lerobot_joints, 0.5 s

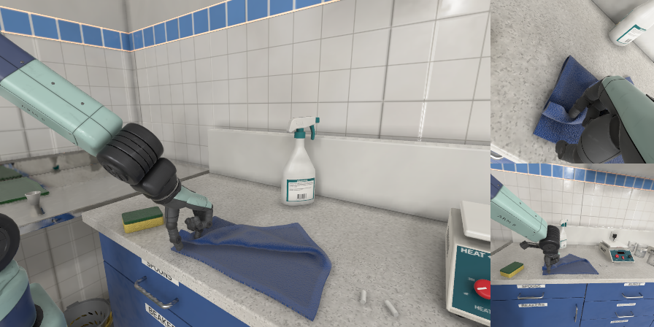R joints 67 -1 106 128 51 39 -89, 234 306 920, 0 0 -100, -3 100 0, 21, tips 15 22 124, 15 72 125, 6 44 74, -10 40 66, -22 39 59. Camera 634 -13 1202, -59 77 -23, 80 61 -1
{"j1.pos": 66.5, "j2.pos": -0.8, "j3.pos": 105.8, "j4.pos": 127.7, "j5.pos": 50.8, "j6.pos": 39.0, "j7.pos": -89.0, "grip.pos": 21, "thumb_x.pos": 14.9, "thumb_y.pos": 22.1, "thumb_z.pos": 124.4, "index_x.pos": 15.0, "index_y.pos": 71.8, "index_z.pos": 125.2, "middle_x.pos": 6.3, "middle_y.pos": 43.6, "middle_z.pos": 73.8, "ring_x.pos": -9.9, "ring_y.pos": 40.3, "ring_z.pos": 65.8, "little_x.pos": -21.6, "little_y.pos": 38.9, "little_z.pos": 59.5}

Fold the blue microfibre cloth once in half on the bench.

{"j1.pos": 76.3, "j2.pos": 13.7, "j3.pos": 113.4, "j4.pos": 130.4, "j5.pos": 29.9, "j6.pos": 37.1, "j7.pos": -77.4, "grip.pos": 21, "thumb_x.pos": 14.9, "thumb_y.pos": 22.4, "thumb_z.pos": 124.3, "index_x.pos": 14.9, "index_y.pos": 71.2, "index_z.pos": 125.2, "middle_x.pos": 6.2, "middle_y.pos": 43.9, "middle_z.pos": 73.2, "ring_x.pos": -10.0, "ring_y.pos": 40.4, "ring_z.pos": 65.4, "little_x.pos": -21.0, "little_y.pos": 38.9, "little_z.pos": 59.2}
